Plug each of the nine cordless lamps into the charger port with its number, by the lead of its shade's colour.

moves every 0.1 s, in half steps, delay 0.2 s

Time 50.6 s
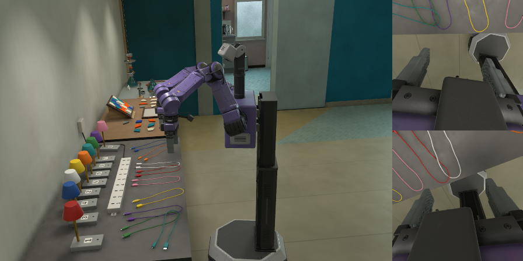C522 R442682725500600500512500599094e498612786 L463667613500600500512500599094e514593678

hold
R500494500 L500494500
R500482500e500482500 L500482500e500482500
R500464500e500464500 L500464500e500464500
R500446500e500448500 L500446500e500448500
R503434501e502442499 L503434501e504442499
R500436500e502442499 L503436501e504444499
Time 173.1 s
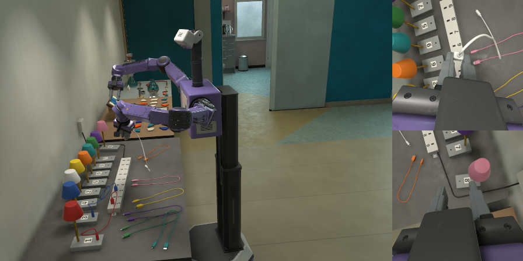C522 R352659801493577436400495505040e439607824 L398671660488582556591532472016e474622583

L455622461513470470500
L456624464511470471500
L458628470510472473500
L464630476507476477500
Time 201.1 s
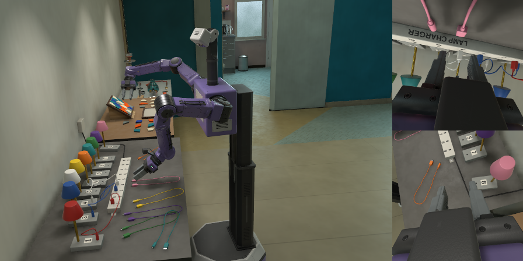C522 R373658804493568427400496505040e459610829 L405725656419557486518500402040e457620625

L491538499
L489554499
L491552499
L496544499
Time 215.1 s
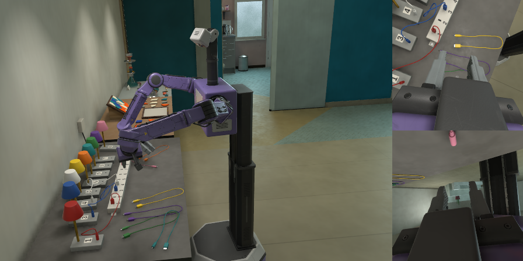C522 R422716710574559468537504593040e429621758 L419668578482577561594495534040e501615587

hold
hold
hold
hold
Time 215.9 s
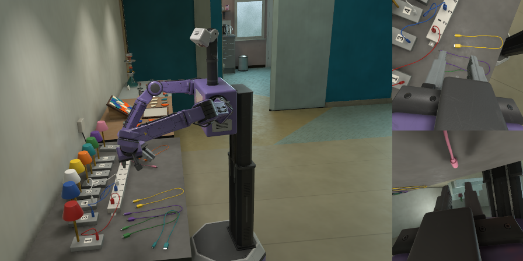C522 R423726710575557467540500592026e427630757 L419668579482577561594495534040e501615587

R506542498
R502532499
R500518500
R500510500
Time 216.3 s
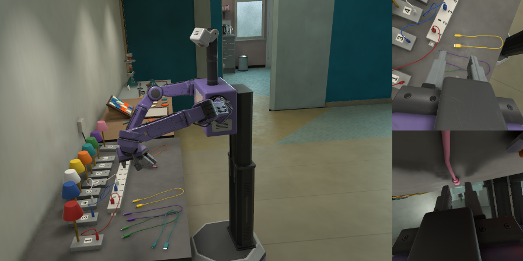C522 R424735709575557467540500592026e428637755 L419668578482577561594495534040e501615587

hold
hold
hold
R501500502500500500474
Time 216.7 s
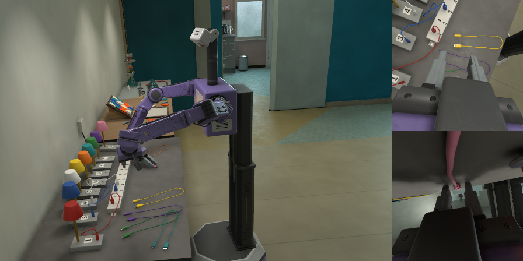C522 R424736709575557467540500592026e428639754 L419668579482577561594495534040e501615587

hold
hold
hold
R500492500
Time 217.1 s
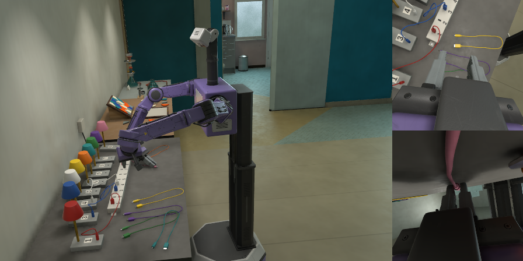C522 R424736709575557467540500592011e428639754 L419668579482577561594495534040e501615587

R500478500
R500456500501498502500
R500434500499498503500
R500424500498496505500
R501426502496496506500
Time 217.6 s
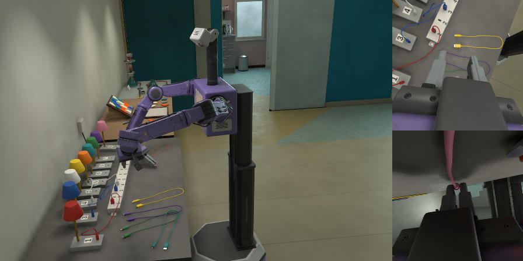C522 R424734709575557467540500592011e428636755 L419668579482577561594495534040e501615587

R501442502498496505500
R499466503
hold
R500496500500498500500
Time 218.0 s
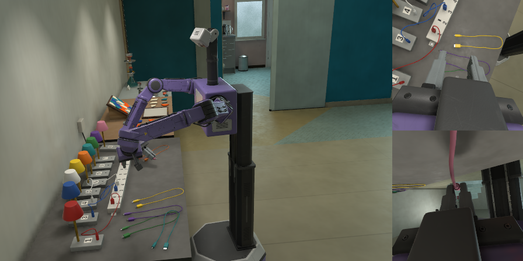C522 R424722709574560468538503592011e428624756 L419668579482577561594495534040e501615587

hold
hold
R499474503498496505500
R496446506494492513500
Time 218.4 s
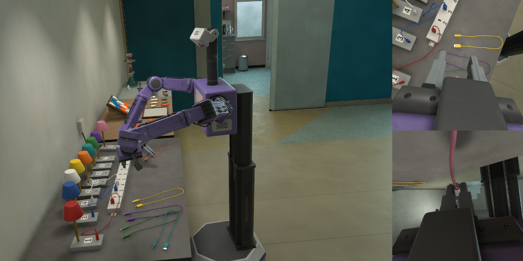C522 R424720709574560469537503593011e429623756 L419668579482577561594495534040e501615587

R489414510490486525500
R484402516488480532500
R475404526487476536500e543396515
R466416535486474539500e544408518
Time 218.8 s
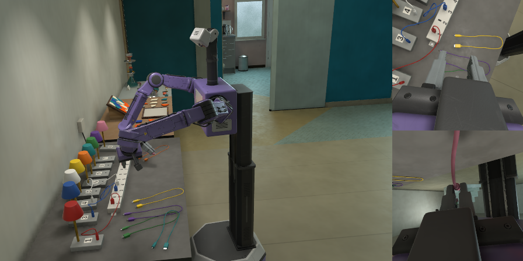C522 R423713710571563469533508594011e430615757 L419668579482577561594495534040e501615587

R453432548486474539500
R443444560486474539500
R432456572488476540500
R424466579488476540500
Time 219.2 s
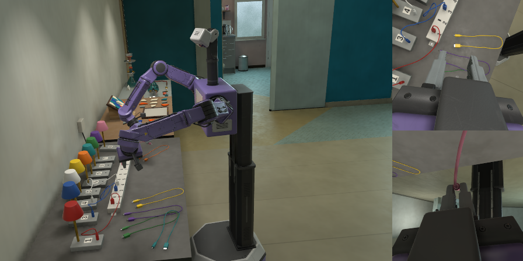C522 R418699715560576473517521596011e437599760 L419668578482577561594495534040e501616587

R417474590491476541500
R411480597491474541500
R404486603491474541500
R401490606491474541500
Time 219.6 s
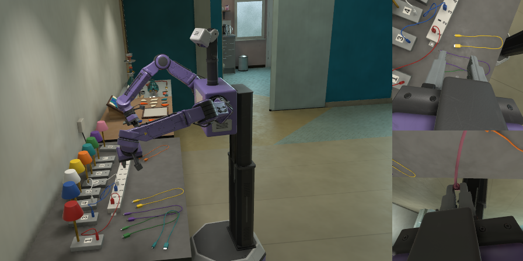C522 R406692727545586474498530595011e441592767 L419668579482577561594495534040e501616587

R400494609491474541500
R400498609491474541500
R401502606489474542500
R404506601489476542500
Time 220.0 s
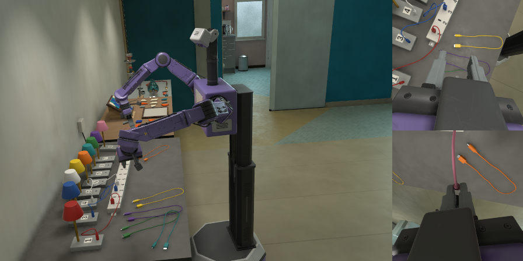C522 R391690744528593475476532592011e441591777 L419668579482577561594495534040e501616587

R408510595489476542500
R411514590491476541500
R416520582492476543500
R422526574490476544500
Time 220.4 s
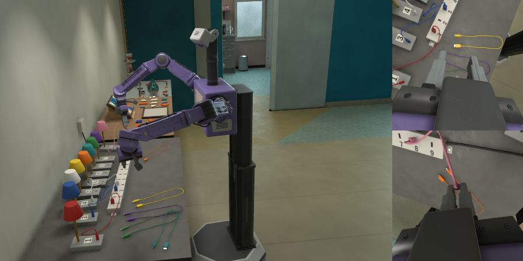C522 R375691761509595471456530585011e440595788 L419668579482577561594495534040e501616587

R432532562490476544500
R440538553489476542500
R449548541489474542500
R458562531491474541500
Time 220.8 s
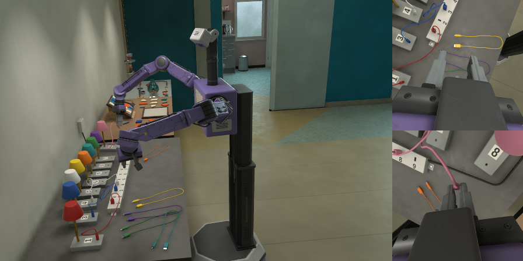C522 R360695775489593465436520574011e439603801 L419668579482577561594495534040e501616587

R467584522490474539500
R475604513492476537500
R484616508493482528500
R489614504496490520500
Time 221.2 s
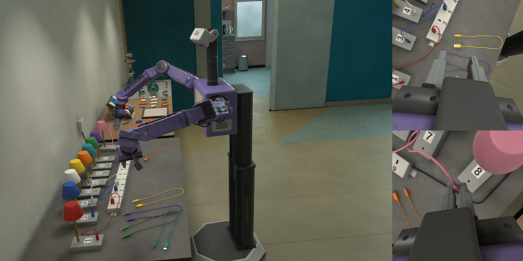C522 R354704780476588459424509564011e439612808 L419668579482577561594495534040e501616587

R494592502498496511500
R499566498
R501536497
hold
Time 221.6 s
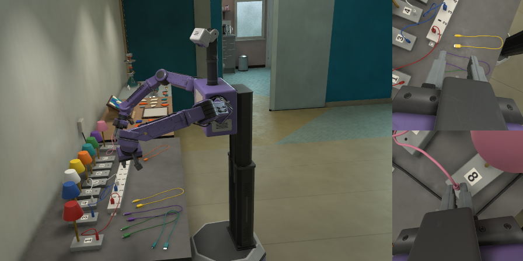C522 R351723782468583454418500557011e436629812 L419668579482577561594495534040e501616587

R501504497500500500500
hold
hold
R500500500
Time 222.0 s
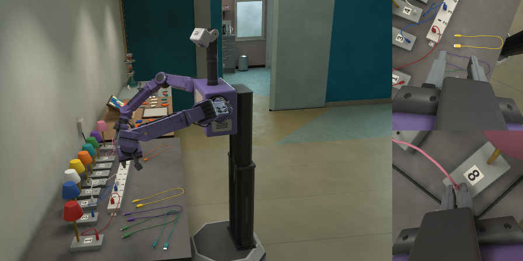C522 R352727781468583454418500557011e436630812 L419668579482577561594495534040e501616587

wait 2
R500502500
R498504501
R498506501
R498508501
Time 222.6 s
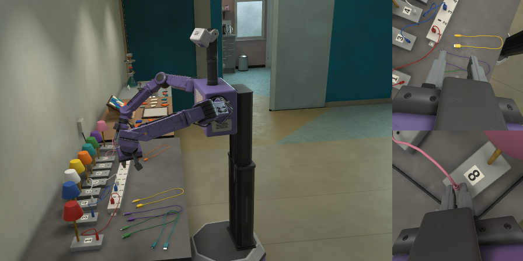C522 R352727781468583454418500557011e436630812 L419668579482577561594495534040e501616587

R500512500
R501516502
R501520502
R503526501
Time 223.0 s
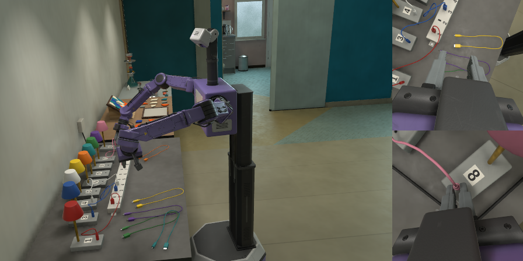C522 R351728781468583454418500557011e435631811 L419668579482577561594495534040e501616587

R503532501
R500536500
R500534500
hold
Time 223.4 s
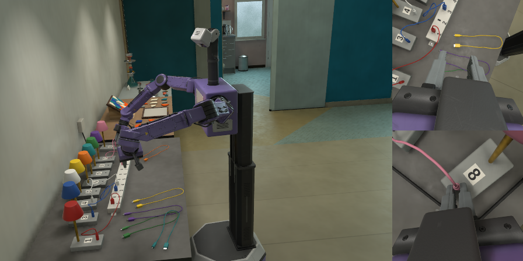C522 R352730781466582453418499557011e435634811 L420667578482577561594495534040e501616587

hold
hold
R500514500
R500506500503500497530
R500504500
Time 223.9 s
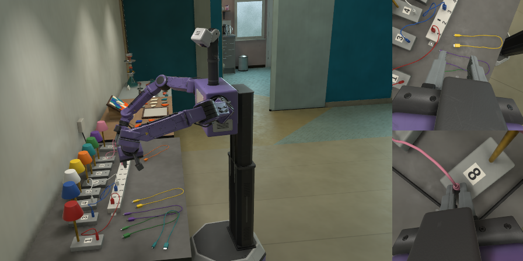C522 R352731781466581453418499557011e435635811 L420668578482577561594495534040e501616587

hold
hold
R503496501 L502500499503500501500
R508482510 L504504501505496507500
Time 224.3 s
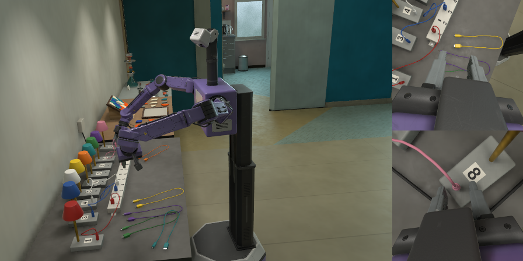C522 R351731781467582454418500557041e435634811 L419668579482577561594495534040e501616587

R514462523 L507510502505490513500
R525432536499498498500 L512520504505482521500
R533408546499496498500e539428539 L515532506507474527500
R539392550499494498500 L509550507504466524500
